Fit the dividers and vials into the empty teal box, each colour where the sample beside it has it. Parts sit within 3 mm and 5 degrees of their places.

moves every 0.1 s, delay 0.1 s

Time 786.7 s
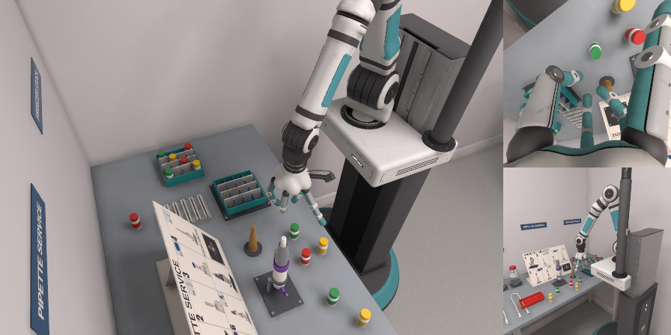C545 R529698416496600501422497438033t500476647i610465632m514519647r486520646l391465633e571553459

R515517491500480496500i502499498
R508519496499489498500
R503514499499496499500i504499496
R501508501i504499496
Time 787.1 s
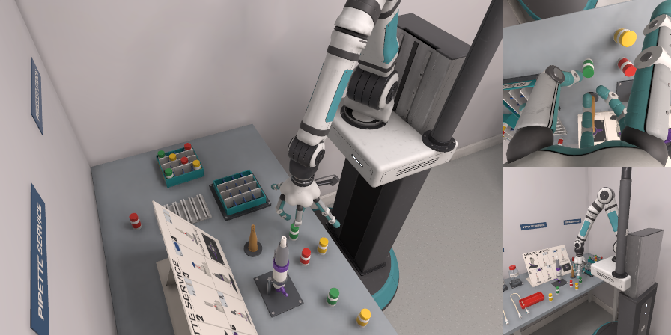C545 R534706412500600500436500423033t500476647i610464632m514520647r486520646l391465633e567555453

R500504501
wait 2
Ri503499497
hold
Ri504499496
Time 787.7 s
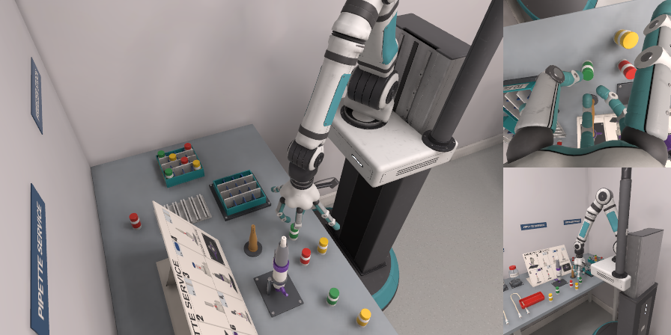C545 R534707412500600500436500423033t500476647i611464631m514520647r486520646l391465633e566556452

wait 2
R500511501
R500523500
R499525500
R499519501t500502500i502499498m499498500r500499500
